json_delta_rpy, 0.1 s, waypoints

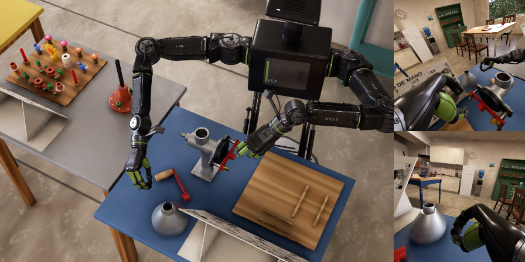R 558 -428 885, 46 44 -77, 89 -30 35, 15, tips 15 30 124, 25 59 125, 8 60 125, -10 43 56, -22 42 51. L 457 -91 1074, -12 -38 -92, -83 55 -12, 34, tips 15 -22 124, 24 -71 125, 6 -71 125, -10 -40 66, -21 -39 60. Base. Camera 1445 28 2475, -58 -17 -80, -23 97 -3

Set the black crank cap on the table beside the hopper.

{"right": {"position": {"x": 25.2, "y": -5.9, "z": -8.8}, "rotation": {"roll": -6.9, "pitch": 4.5, "yaw": -3.9}, "grip": 0.00, "thumb": {"thumb_x": 2.1, "thumb_y": 28.5, "thumb_z": -11.1}, "index": {"index_x": -3.5, "index_y": -14.7, "index_z": -6.0}, "middle": {"middle_x": -2.7, "middle_y": -15.2, "middle_z": -8.1}, "ring": {"ring_x": -0.3, "ring_y": -0.6, "ring_z": 0.1}, "little": {"little_x": 0.6, "little_y": -0.4, "little_z": 0.4}}, "left": {"position": {"x": -0.2, "y": -0.2, "z": 0.1}, "rotation": {"roll": 0.1, "pitch": 0.1, "yaw": 0.3}, "thumb": {"thumb_x": 0.1, "thumb_y": -0.4, "thumb_z": -0.2}, "middle": {"middle_x": 0.2, "middle_y": -0.8, "middle_z": 0.7}, "little": {"little_x": 0.4, "little_y": 0.0, "little_z": -0.3}}, "base": {"forward": 0.3, "left": 0.0, "turn_left": 0.0}}
